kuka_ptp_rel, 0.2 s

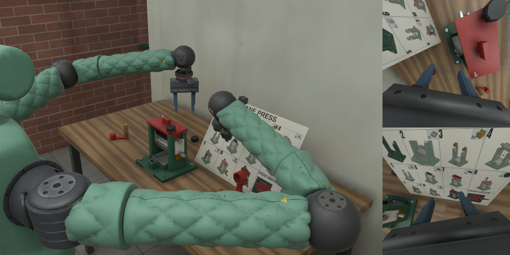R joints 96 65 -86 125 -112 76 58, 737 -292 204, 57 6 -82, 9 -100 -1, 58. L joints 96 25 -82 89 -85 100 -74, 823 0 226, 0 0 -100, -65 76 0, 56. Torso joints 565. Base. Camera -270 -845 784, 73 54 -42, 60 -80 0

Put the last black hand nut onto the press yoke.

L: PTP_REL {A1 0.06, A2 -0.41, A3 -1.50, A4 -2.49, A5 -0.60, A6 -0.94, A7 5.59}
